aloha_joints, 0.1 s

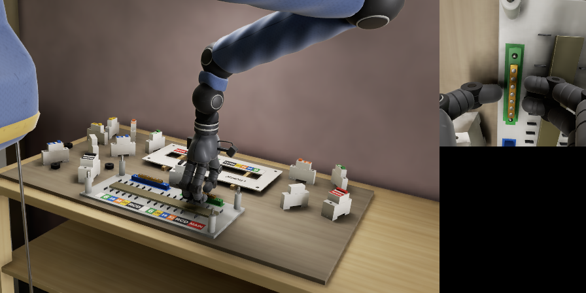R joints 86 55 -117 118 -63 -18 -25, 590 -326 30, 3 0 -100, -100 9 -3, 25, tips 0 -25 158, 15 23 160, -15 23 160. Torso joints 867. Base. Camera -532 -772 598, 89 32 -33, 37 -93 8
[1.494, 0.951, -2.033, 2.053, -1.106, -0.308, -0.437, 0.17, 0.000, -0.025, 0.158, 0.015, 0.023, 0.160, -0.015, 0.023, 0.160, 0.867, 0.000, 0.000, 0.000]

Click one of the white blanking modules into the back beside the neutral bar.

[1.542, 0.969, -2.040, 2.072, -1.127, -0.277, -0.423, 0.42, 0.000, -0.047, 0.171, 0.015, 0.048, 0.176, -0.015, 0.048, 0.176, 0.867, 0.000, 0.000, 0.000]
